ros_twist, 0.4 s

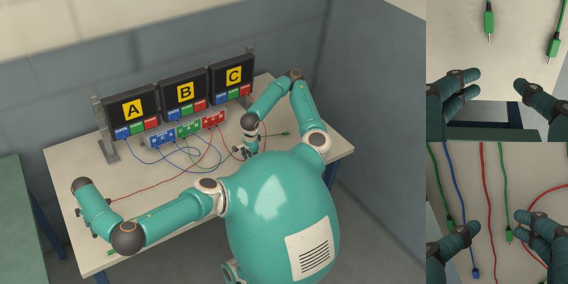R 287 -83 893, 2 -11 -99, 100 -1 2, 40, tips 0 -29 145, 12 28 146, -12 28 146. L 283 615 890, 1 10 -100, -100 2 -1, 40, tips 0 29 145, 12 -28 146, -12 -28 147. Base. Camera -608 568 2087, 63 -33 -70, -48 -88 -2

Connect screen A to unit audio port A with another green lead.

right_twist: {linear: {x: 0.000, y: 0.000, z: 0.000}, angular: {x: 0.00, y: 0.00, z: 0.00}}
right_gripper: {position: 0.040}
right_thumb: {thumb_x: 0.000, thumb_y: 0.000, thumb_z: 0.000}
right_index: {index_x: 0.000, index_y: 0.000, index_z: 0.000}
right_middle: {middle_x: 0.000, middle_y: 0.000, middle_z: 0.000}
left_twist: {linear: {x: 0.000, y: 0.000, z: 0.000}, angular: {x: 0.00, y: 0.00, z: 0.00}}
left_gripper: {position: 0.040}
left_thumb: {thumb_x: 0.000, thumb_y: 0.000, thumb_z: 0.000}
left_index: {index_x: 0.000, index_y: 0.000, index_z: 0.000}
left_middle: {middle_x: 0.000, middle_y: 0.000, middle_z: 0.000}
cmd_vel: {linear: {x: -0.027, y: -0.009}, angular: {z: 0.000}}
